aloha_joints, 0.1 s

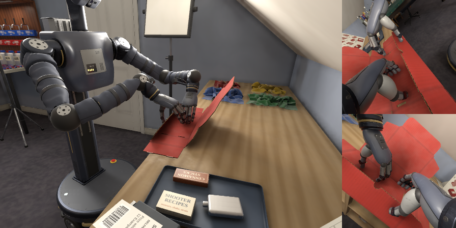R joints 54 18 -69 105 22 -76 55, 536 53 817, 14 11 -98, 92 36 17, 72, tips 15 2 124, 21 88 126, 4 88 125, -12 88 121, -28 91 109. L joints 43 39 -40 90 81 -76 -47, 540 178 777, 2 0 -100, -23 97 0, 63, tips 15 -8 125, 21 -86 126, 3 -87 125, -12 -86 121, -27 -88 109. Torso joints 598. Base. Camera 935 -635 1177, -47 79 -39, 86 51 0
[0.743, 0.689, -0.698, 1.572, 1.405, -1.328, -0.816, 0.66, 0.015, -0.008, 0.125, 0.021, -0.086, 0.126, 0.003, -0.087, 0.125, -0.012, -0.086, 0.121, -0.027, -0.088, 0.109, 0.943, 0.309, -1.197, 1.832, 0.388, -1.319, 0.962, 0.75, 0.015, 0.002, 0.124, 0.021, 0.088, 0.126, 0.004, 0.088, 0.125, -0.012, 0.088, 0.121, -0.028, 0.091, 0.109, 0.598, 0.000, 0.000, 0.000]

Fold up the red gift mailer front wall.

[0.745, 0.677, -0.722, 1.553, 1.383, -1.337, -0.816, 0.70, 0.015, -0.008, 0.124, 0.021, -0.090, 0.126, 0.004, -0.088, 0.126, -0.012, -0.086, 0.121, -0.027, -0.088, 0.109, 0.921, 0.313, -1.206, 1.803, 0.314, -1.247, 0.977, 0.58, 0.018, 0.015, 0.124, 0.021, 0.089, 0.126, 0.004, 0.089, 0.125, -0.012, 0.088, 0.121, -0.028, 0.091, 0.109, 0.597, 0.000, 0.000, 0.000]
